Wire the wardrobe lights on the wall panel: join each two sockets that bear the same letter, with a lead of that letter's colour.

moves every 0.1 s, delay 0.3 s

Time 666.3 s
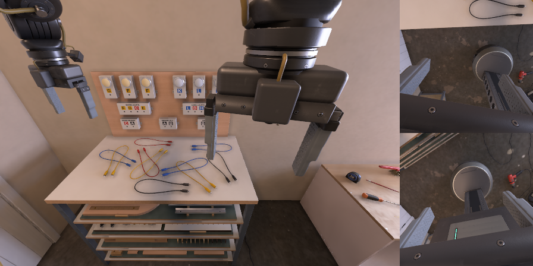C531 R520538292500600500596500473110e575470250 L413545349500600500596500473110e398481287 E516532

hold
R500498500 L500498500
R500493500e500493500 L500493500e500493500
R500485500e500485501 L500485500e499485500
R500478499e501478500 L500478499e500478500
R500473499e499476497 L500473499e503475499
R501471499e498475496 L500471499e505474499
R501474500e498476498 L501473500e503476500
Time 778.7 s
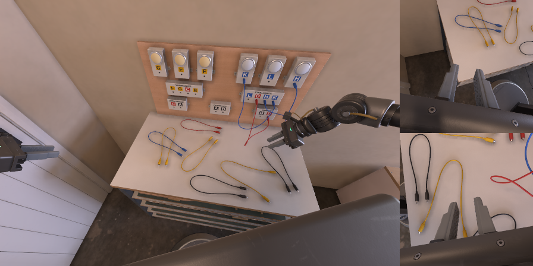C550 R579640348444583508509497600026e648555294 L383604318539574554582500442026e343566222 E487550

R519529466501457501500e482503530
R522527473500457500500
R524525478499457499500
R527524482499457497500
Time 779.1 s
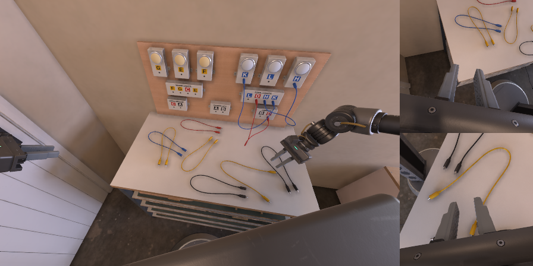C550 R585652331445581479454492588026e646558297 L383603318539574555582500442026e343566223 E487550

R529522486499458496500e467511538
R530522489499458495500
R530521492499459495500
R527519495500463495500
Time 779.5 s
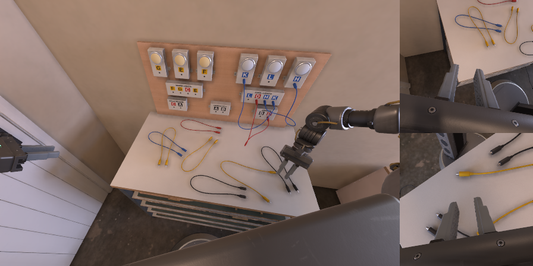C550 R595662322467581452413493549026e636560311 L383604318539574554582500442026e343566222 E487550

R521514497501472496500e483507512
R513508498501482498500e493508504
R506503499501492499500
hold
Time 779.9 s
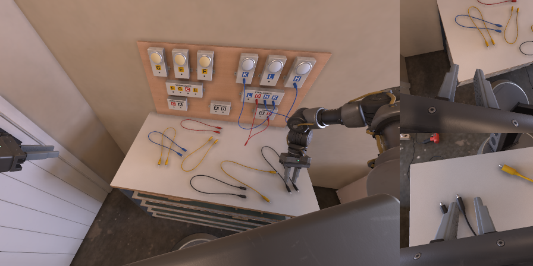C550 R606669319499582442400499500026e624564323 L383604318539574554582500442026e343566222 E487550

R500500500
hold
R499501500
R501508497
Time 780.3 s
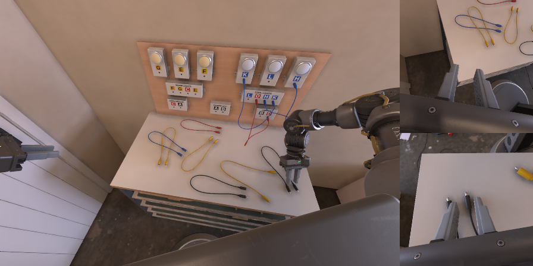C550 R608671319506582444401500489026e622566324 L383603318539574555582500442026e343566222 E487550

R502516493499499500500
R502525493
R501529495e492524500
R501525497e494522498
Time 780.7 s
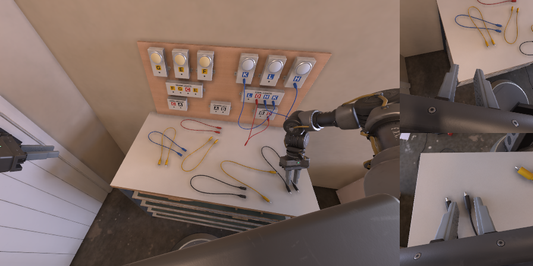C550 R608673318506582443401500489026e622566324 L383604318539574555582500442026e343566222 E487550

R500517499
R500508500
R500503499501500500475
hold
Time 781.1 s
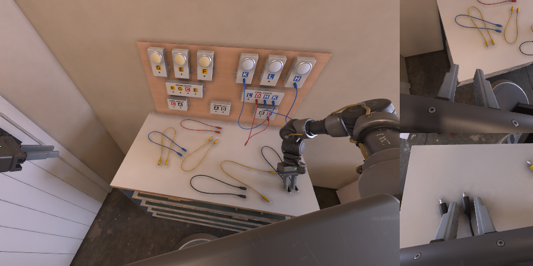C550 R609683316507582443401500488026e619575324 L383604318539574554582500442026e343566222 E487550

R500500500
hold
hold
hold
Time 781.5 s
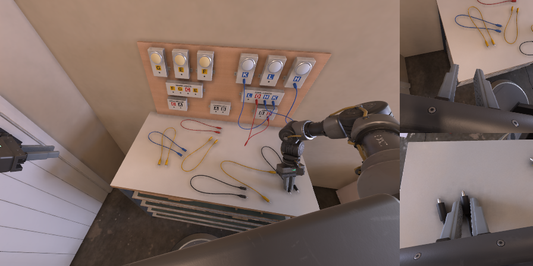C550 R609684316507582443401500488012e618576324 L383604318539574555582500442026e343566222 E487550

R500489500
R498478501500502500500
R486468503499513503500
R472466505499526506500
R461473508500536509500
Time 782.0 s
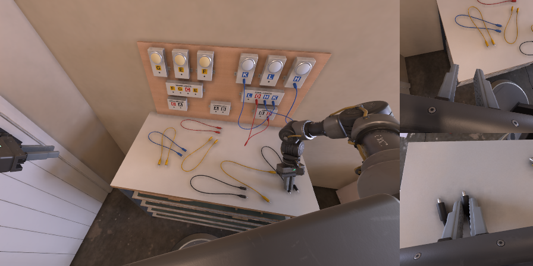C550 R608683316507582443401500488012e619575324 L383604318539574554582500442026e343566222 E487550

R456482511502541510500
R453487514503544510500
R452487518504546509500
R449486522504545508500
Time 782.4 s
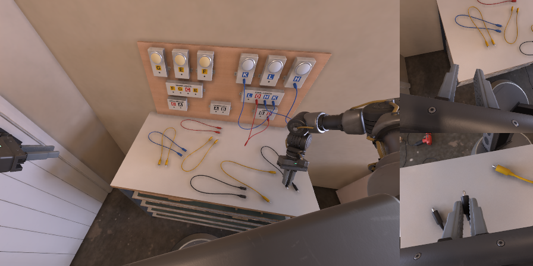C550 R599671318486582445402494517012e628569318 L383604318539574555582500442026e343566222 E487550

R446485527504545506500
R441484532503545504500e512500482
R439483536501544503500
R439483538498540502500
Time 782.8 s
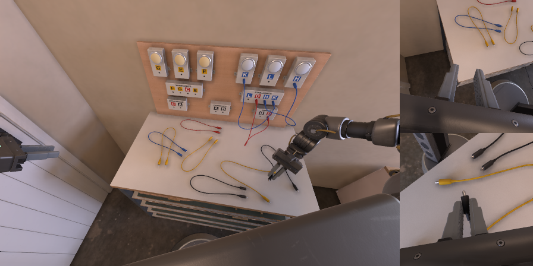C550 R581666325450580468429482568012e639568305 L383604318539574554582500442026e343566222 E487550

R440484540496538502500
R442488541495538502500
R445492541495541502500
R452498540494544502500e464520533
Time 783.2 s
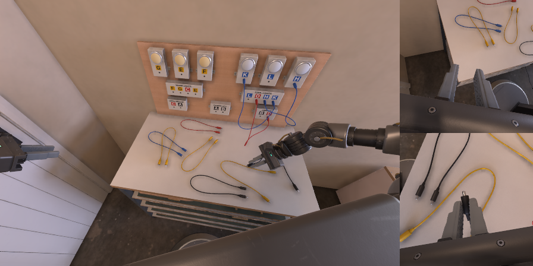C550 R558659338438579503478480595012e641570302 L383604318539574555582500442026e343566222 E487550

R461503537494545502500
R471510535494546502500
R479515532494545502500
R484518531494545502500
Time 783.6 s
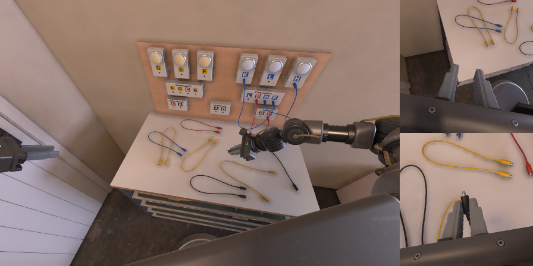C550 R537656353445578529531487594012e630577313 L383604318539574554582500442026e343566222 E487550

R489517533495545502500
R495514545497544502500e445516523
R502509557498541502500e445510521
R509503565499536501500e450503519
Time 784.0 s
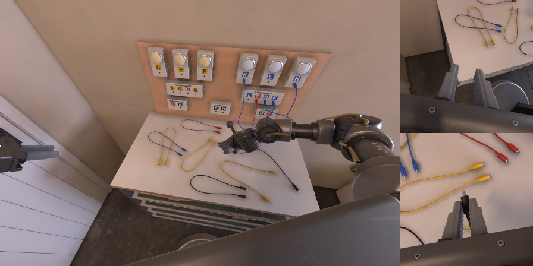C550 R527661367467581549580496560012e612586324 L383604318539574554582500442026e343566222 E487550

R513498566499530500500e454498517
R515491566500523499500e460491516
R514486561500516499500e465485515
R510485547500509500500
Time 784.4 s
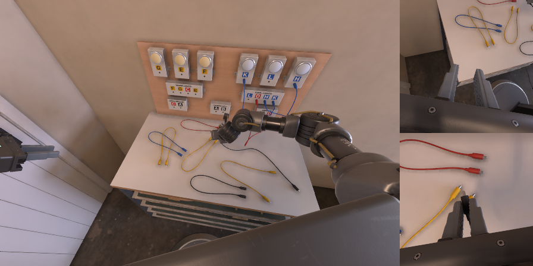C550 R527665387494582557600501509012e592591332 L383604318539574555582500442026e343566222 E487550

R506487531500503500500
R504493515
R502496506
hold
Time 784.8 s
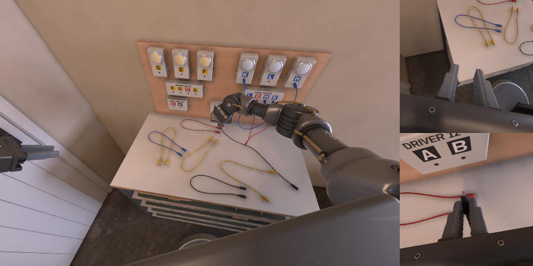C550 R532660410508582557599500485012e578586337 L383604318539574555582500442026e343566222 E487550

R500500500
hold
hold
hold
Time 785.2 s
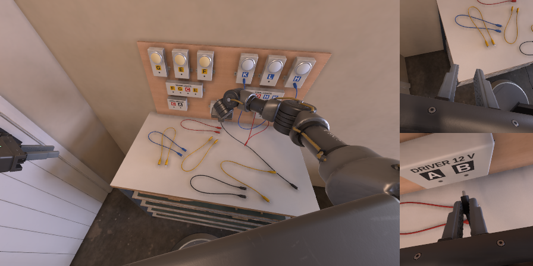C550 R532658414508582557599500485012e576585338 L383604318539574555582500442026e343566222 E487550

R501501499
hold
hold
hold
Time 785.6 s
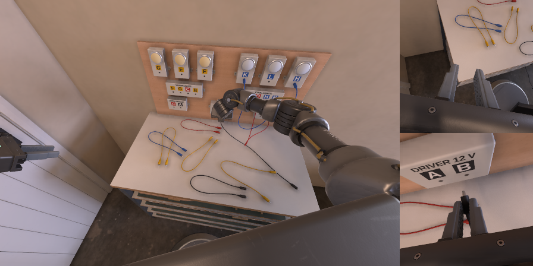C550 R532658414509582557599500485012e576585338 L383604318539574554582500442026e343566222 E487550

hold
R501499501
R503499503
R505498505
R505499505
R504499505
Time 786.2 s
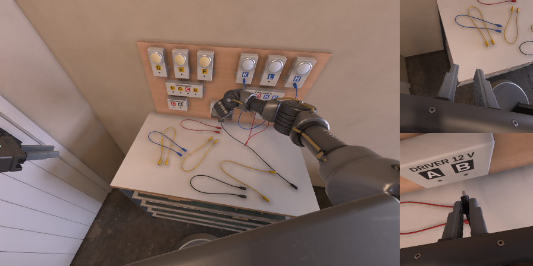C550 R533659414509582557599500485012e577585338 L383604318539574554582500442026e343566222 E487550

R503499504
R503499505
R503499505
R502499506
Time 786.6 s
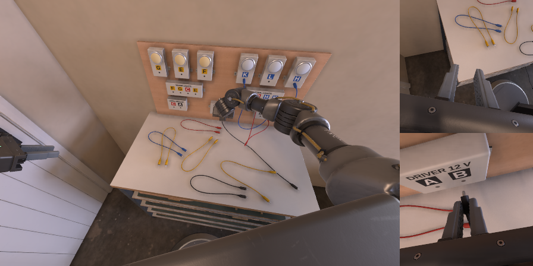C550 R534658416509582557599500485012e577584338 L383604318539574555582500442026e343566222 E487550

R501499506
R501500506
R501500506
R501499506
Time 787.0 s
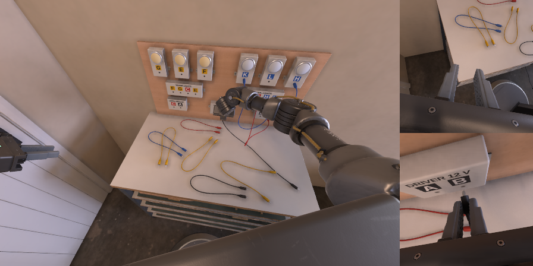C550 R535658419508582557599500485012e576584339 L383604318539574555582500442026e343566222 E487550

R501499506
R501499507
R501499508
R501499509
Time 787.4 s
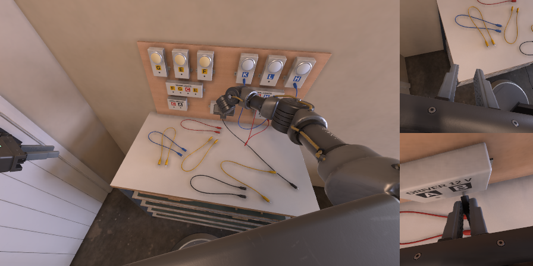C550 R536658421509582556599500485012e574584339 L383604318539574555582500442026e343566222 E487550

R501499510
R501500511
R501499511
R502499513
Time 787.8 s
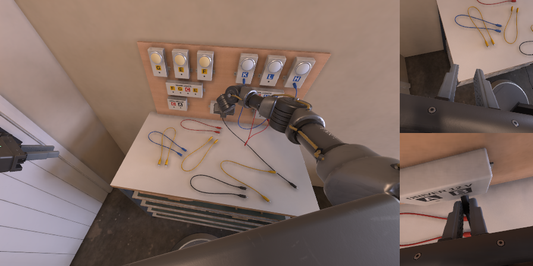C550 R536658423509583556599500485012e573583340 L383603318539574555582500442026e343566223 E487550

R502499515
R500503503500500500500
hold
hold
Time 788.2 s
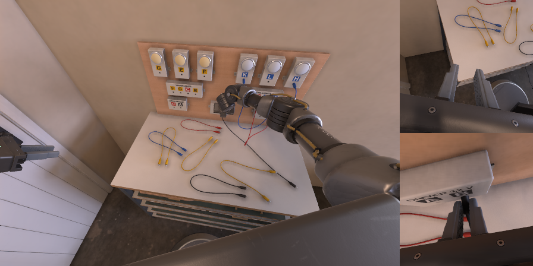C549 R536658424509584554599499485012e570583341 L383603318539574555582500442026e343566224 E487550

hold
hold
hold
R500503500
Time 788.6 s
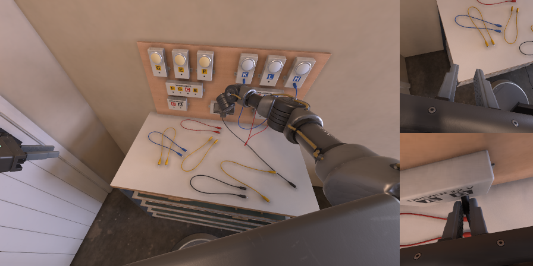C550 R536658423509583554599499485012e571583340 L383603318539574555582500442026e343566223 E487550

R499503496
hold
hold
R499502496
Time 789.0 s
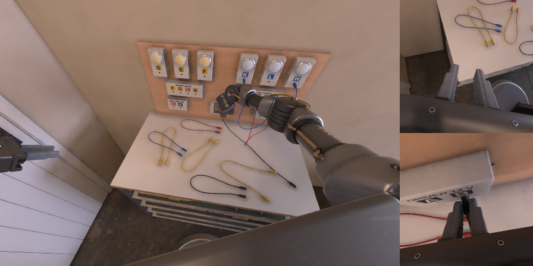C550 R536658422509583555599499485012e572583339 L383604318539574554582500442026e343566222 E487550

hold
hold
R500500500500500500500
hold
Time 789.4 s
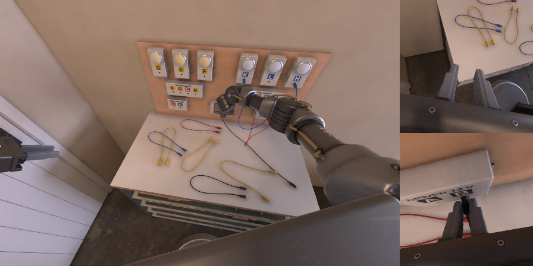C550 R536658422509582556599500485012e572583339 L383604318539574554582500442026e343566222 E487550

hold
hold
R500500500
hold
